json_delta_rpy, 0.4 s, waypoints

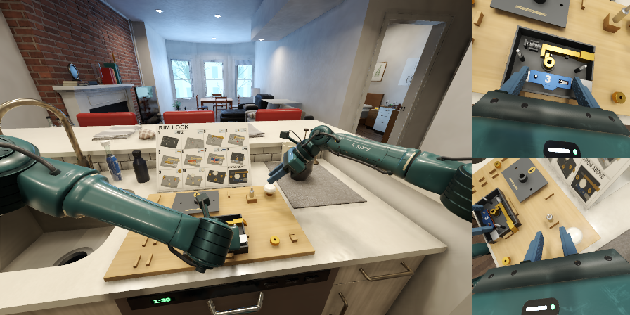R 619 -203 1047, 25 61 -75, 92 -39 -1, 32. L 454 3 965, 65 0 -76, 0 -100 1, 86. Base. Camera 121 -12 1359, 90 -11 -41, -13 -99 0

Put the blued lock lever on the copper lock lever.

{"right": {"position": {"x": 2.4, "y": 11.0, "z": -3.2}, "rotation": {"roll": 0.4, "pitch": -0.8, "yaw": -7.4}}, "left": {"position": {"x": 6.9, "y": 5.0, "z": 36.8}, "rotation": {"roll": -0.1, "pitch": -0.5, "yaw": 1.6}}}
